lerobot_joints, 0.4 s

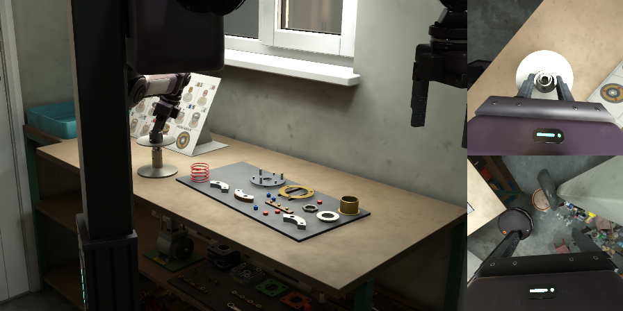R joints 147 4 125 116 31 36 148, 343 -494 1227, 0 0 -100, 0 -100 0, 110. L joints -19 12 53 89 7 -91 94, 134 629 931, -33 18 -93, 47 88 0, 44. Torso joints 940. Base. Camera -236 -1201 1466, 31 90 -31, 94 -33 0
{"right_j1.pos": 146.6, "right_j2.pos": 4.2, "right_j3.pos": 125.0, "right_j4.pos": 116.0, "right_j5.pos": 30.9, "right_j6.pos": 36.0, "right_j7.pos": 148.3, "right_grip.pos": 100, "left_j1.pos": -18.5, "left_j2.pos": 11.6, "left_j3.pos": 52.6, "left_j4.pos": 89.1, "left_j5.pos": 6.8, "left_j6.pos": -90.7, "left_j7.pos": 94.0, "left_grip.pos": 40, "t1.pos": 940.1, "forward.pos": 0.0, "left.pos": 0.0, "turn_left.pos": 0.0}

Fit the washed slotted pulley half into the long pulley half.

{"right_j1.pos": 146.6, "right_j2.pos": 4.3, "right_j3.pos": 125.0, "right_j4.pos": 116.0, "right_j5.pos": 30.9, "right_j6.pos": 36.0, "right_j7.pos": 148.3, "right_grip.pos": 100, "left_j1.pos": -18.0, "left_j2.pos": 11.8, "left_j3.pos": 51.5, "left_j4.pos": 86.3, "left_j5.pos": 7.3, "left_j6.pos": -88.3, "left_j7.pos": 94.5, "left_grip.pos": 31, "t1.pos": 940.2, "forward.pos": 0.0, "left.pos": -0.1, "turn_left.pos": 0.0}
